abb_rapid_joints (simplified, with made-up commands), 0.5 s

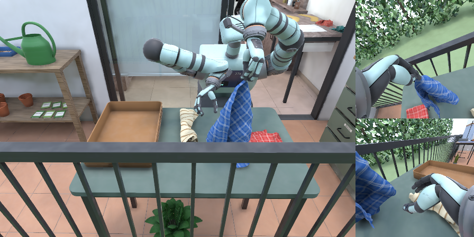R joints 141 63 -96 138 -161 133 -41, 523 -143 954, 71 22 -67, 30 -95 0, 44, tips 12 11 105, 18 68 105, 3 68 106. L joints 152 27 -82 44 125 -108 109, 642 -56 1161, 10 -28 -95, -94 -33 0, 0, tips 11 -47 99, 17 -35 101, 3 -44 104. Torso joints 83. Base. Camera 1272 -225 1468, -81 -5 -59, -4 100 -2
T_ROB_R: MoveAbsJ [140.9,63.0,-95.6,137.7,-161.1,133.4,-41.1], v10, fine, tool0;
T_ROB_R: g_MoveTo 43.8;
T_ROB_R: Set_thumb [12.2,11.3,104.6];
T_ROB_R: Set_index [18.1,67.6,105.4];
T_ROB_R: Set_middle [3.2,67.7,105.8];
T_ROB_L: MoveAbsJ [151.6,26.9,-81.7,43.9,125.1,-107.5,109.3], v10, fine, tool0;
T_ROB_L: g_MoveTo 0.0;
T_ROB_L: Set_thumb [10.9,-46.6,99.1];
T_ROB_L: Set_index [17.0,-35.4,101.0];
T_ROB_L: Set_middle [2.9,-44.1,104.2];
Set_torso [82.6];
Set_base [0.0,0.0,0.0];

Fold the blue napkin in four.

T_ROB_R: MoveAbsJ [142.4,59.8,-97.2,136.2,-159.8,134.8,-38.4], v30, fine, tool0;
T_ROB_R: g_MoveTo 44.3;
T_ROB_R: Set_thumb [12.3,11.1,104.6];
T_ROB_R: Set_index [18.1,67.2,105.4];
T_ROB_R: Set_middle [3.3,67.6,105.8];
T_ROB_L: MoveAbsJ [151.7,26.5,-81.8,42.8,125.4,-107.9,109.6], v10, fine, tool0;
T_ROB_L: Set_thumb [16.6,-61.9,89.5];
T_ROB_L: Set_index [16.4,-27.0,95.2];
T_ROB_L: Set_middle [3.9,-36.5,99.6];
Set_base [0.2,0.2,0.0];
